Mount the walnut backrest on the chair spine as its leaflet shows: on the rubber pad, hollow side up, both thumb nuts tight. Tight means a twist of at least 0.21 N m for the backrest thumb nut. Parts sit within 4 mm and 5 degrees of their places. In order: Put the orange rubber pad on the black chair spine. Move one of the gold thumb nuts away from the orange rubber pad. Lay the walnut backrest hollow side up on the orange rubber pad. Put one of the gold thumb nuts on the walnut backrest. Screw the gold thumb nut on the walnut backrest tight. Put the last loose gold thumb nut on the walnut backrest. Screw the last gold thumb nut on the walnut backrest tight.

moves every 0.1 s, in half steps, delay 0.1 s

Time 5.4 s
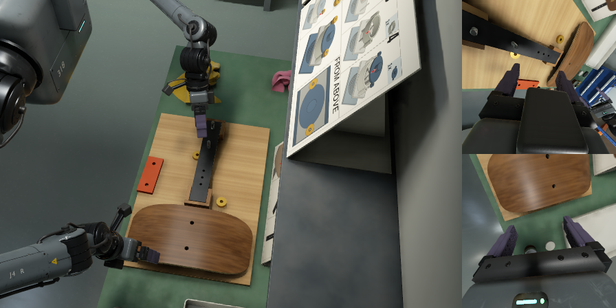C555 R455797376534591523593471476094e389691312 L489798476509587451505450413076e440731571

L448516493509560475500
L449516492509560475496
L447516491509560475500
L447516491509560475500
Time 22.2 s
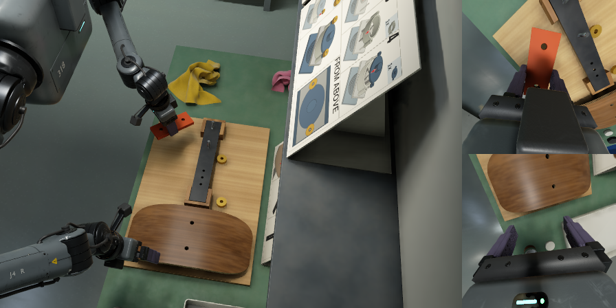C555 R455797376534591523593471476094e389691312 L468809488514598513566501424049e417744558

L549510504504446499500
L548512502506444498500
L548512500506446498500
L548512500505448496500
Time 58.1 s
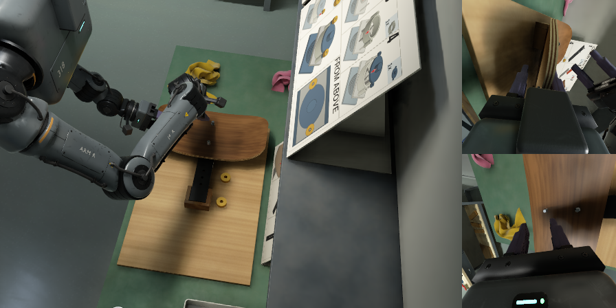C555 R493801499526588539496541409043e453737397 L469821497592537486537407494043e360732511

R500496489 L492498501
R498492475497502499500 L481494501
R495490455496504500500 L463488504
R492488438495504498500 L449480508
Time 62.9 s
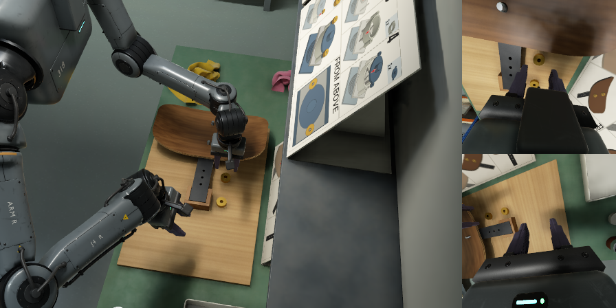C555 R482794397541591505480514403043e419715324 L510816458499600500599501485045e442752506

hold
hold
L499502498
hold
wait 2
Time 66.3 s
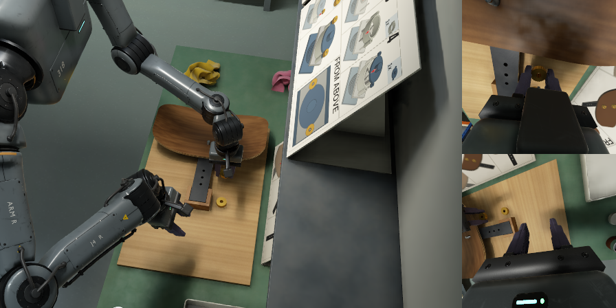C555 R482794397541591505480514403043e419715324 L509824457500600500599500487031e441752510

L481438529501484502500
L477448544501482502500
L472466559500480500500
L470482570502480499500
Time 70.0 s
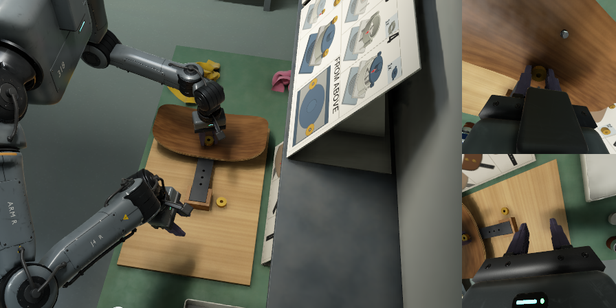C555 R482794397541591505480514403043e419715324 L496819483500600501598500520031e415755518

L500500500500596500500
L500500500501610502500
L500500500501616502500
L500500500501618502500e534500493
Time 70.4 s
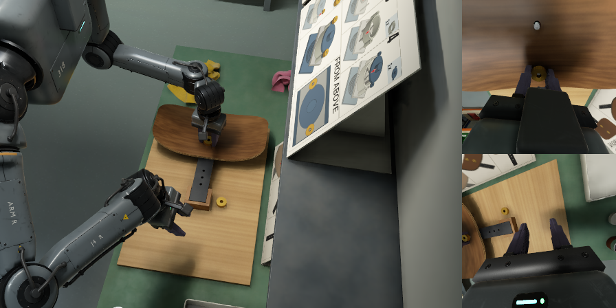C555 R482794397541591505480514403043e419715324 L496819483500600500589500454031e418755516

L500500500501616502500
L500500500501616502500e523498497
L500500500501616502500e511500500
L501500502501616502500e504500499
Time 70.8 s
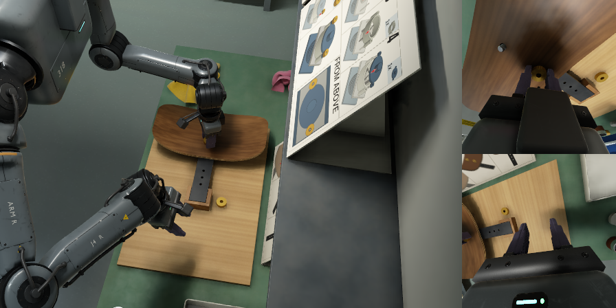C555 R482794397541591505480514403043e419715324 L496819482500600500520500402031e423755516

L501500502501618502500e501502497
L501500502503618501500e500502500
L501500502503618501500e501502502
L501500502501616502500e499502503
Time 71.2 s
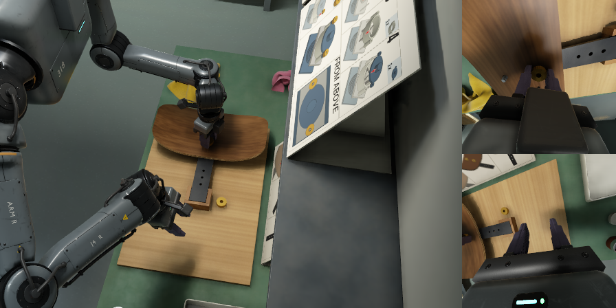C555 R482794397541591505480514403043e419715324 L496819482500600501428500431031e424755515

L501500502501616502500e502500506
L501500502501618502500e504500505
L501500502501618502500e501500504
L501500502501618502500e502502499
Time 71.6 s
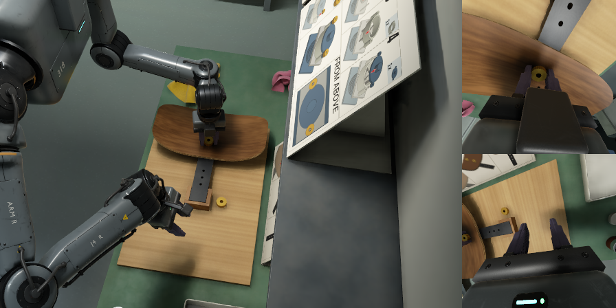C555 R482794397541591505480514403043e419715324 L496819482500600502400500501031e424755517

L501500502501618502500e501502497
L501500502501618502500e501500497
L501500502501616502500e499500498
L501500502501616502500e501500497
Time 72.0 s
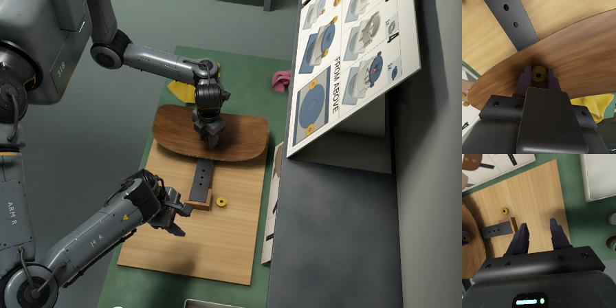C555 R482794397541591505480514403043e419715324 L496819482501600501439500579031e424755517

L501500502501618502500e501500497
L503500501501618502500e499500496
L503500501501616502500e499500498
L501500502501612502500e504500500
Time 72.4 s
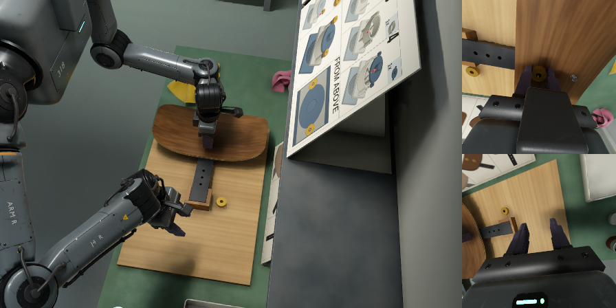C555 R481794397541591505480514403043e419715324 L496819482500600500533500594031e424755517

L501500502501588502500e508502499
L500500500500558500500e504502500
L502500499500530500500
hold
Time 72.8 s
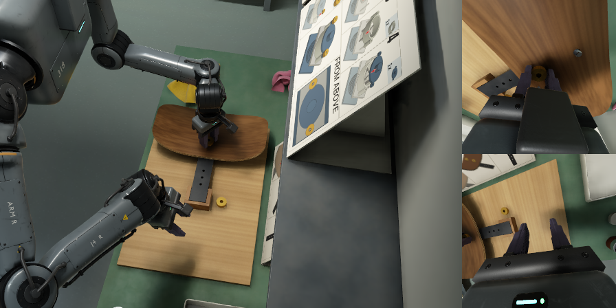C555 R482794397541591505480514403043e419715324 L496819482500600500578500563031e425755517

hold
L500502500500500500515
L500500500500500500509
hold
hold
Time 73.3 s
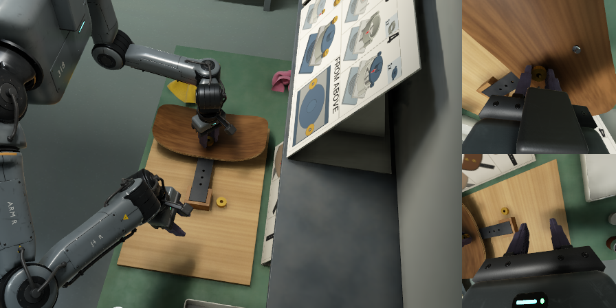C555 R482794397541591505480514403043e419715324 L496819482500600500580500559031e425755516

hold
hold
L500500500500494500500
L502500499500458500500
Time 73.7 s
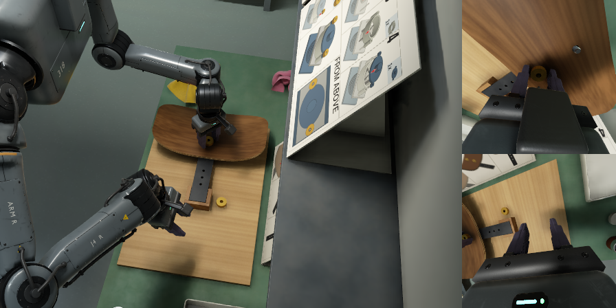C555 R482794397541591505480514403043e419715324 L496819483500600500580500560040e425755516

L500500500499420498500
L498502501501398497500
L499502503502388499500
L500500500500384500500
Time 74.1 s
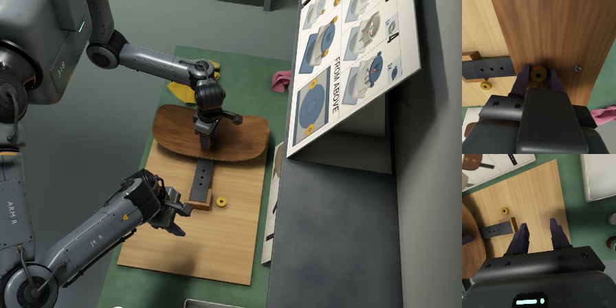C555 R482794397541591505480514403043e419715324 L496819483500600501530499595040e421755517

L501498497499382498500
L500500500501382497500
L501500502501384497500
L500500500501384497500
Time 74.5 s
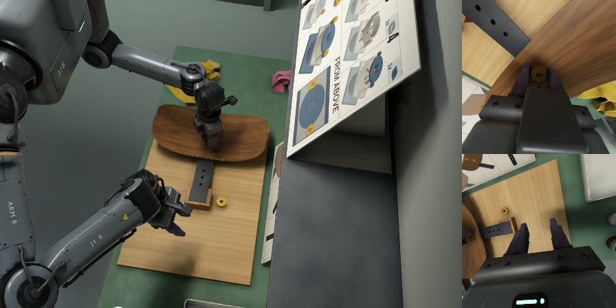C555 R482794397541591505480514403043e419715324 L496819483500600501444499583040e417755517

L500500500501384497500
L500500500499384498500
L500500500500384500500
L498500501500384500500
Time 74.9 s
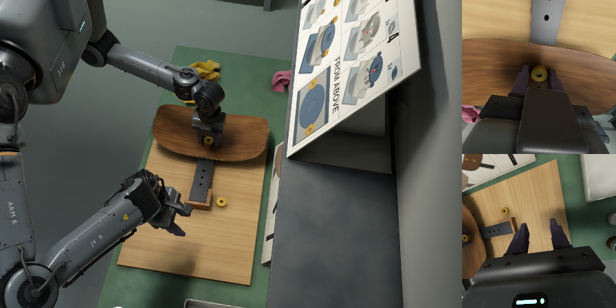C555 R482794397541591505480514403043e419715324 L496819483500600501400500509040e414755519

L500500500502384499500
L500500500502382499500
L502500499501382497500
L500500500499384498500
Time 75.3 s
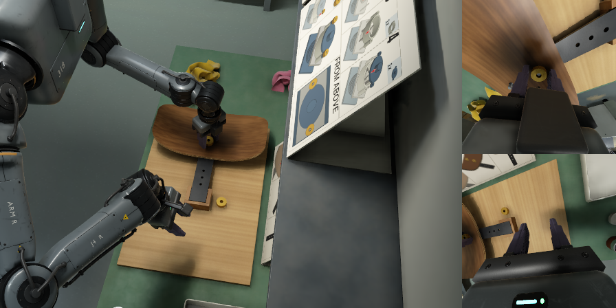C555 R482794397541591505480514403043e419715324 L496819483499600501431500428040e414755519

L500500500500384500500
L500500500500384500500e522502489
L502500499502384499500
L499500498502382499500
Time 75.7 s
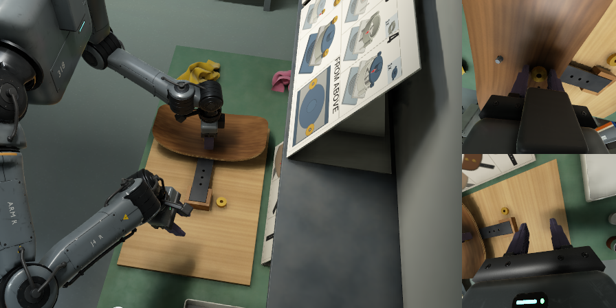C555 R482794397541591505480514403043e419715324 L496819483499600500513500401040e417756517

L500498500502384499500
L500500500500384500500
L500500500499384498500
L500500500502384499500e506498489
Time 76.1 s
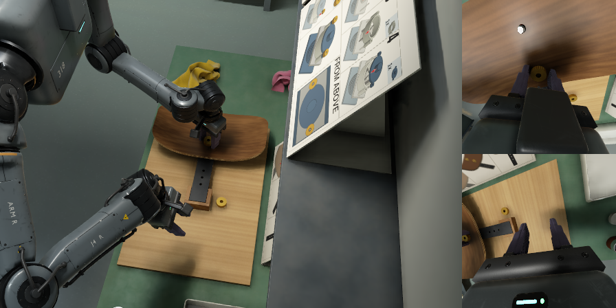C555 R482794397541591505480514403043e419715324 L496819482500600500585500448040e421756513

L500500500502384499500e502498499
L501502502502384499500e500500500
L500500500500382500500e498502501
L500500500499382498500e498500501
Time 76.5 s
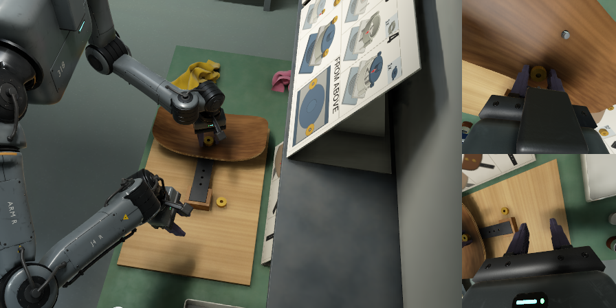C555 R482794397541591505480514403043e419715324 L496819482500600501594500533040e422755512

L501500502499388498500e497500499
L499500498500412500500
L500500500500442500460e503500501
L502500499500470500500
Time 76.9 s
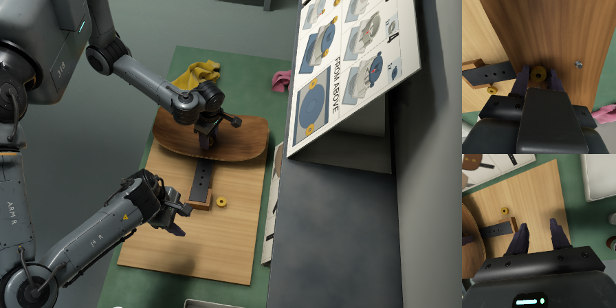C555 R482794397541591505480514403043e419715324 L496819482500600500547500588040e422755511

hold
hold
hold
hold
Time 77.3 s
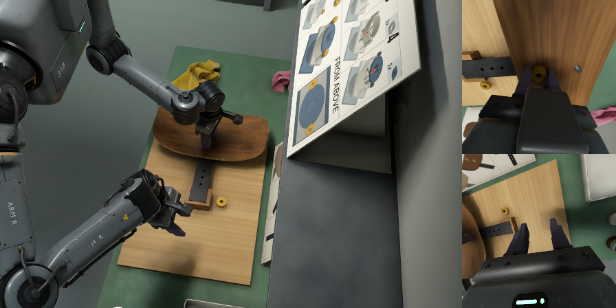C555 R482794397541591505480514403043e419715324 L496819483500600500540500592031e422755512

L500500500500508500500
L500500500500542500500
L500500500500580500500
L500500500500602500500
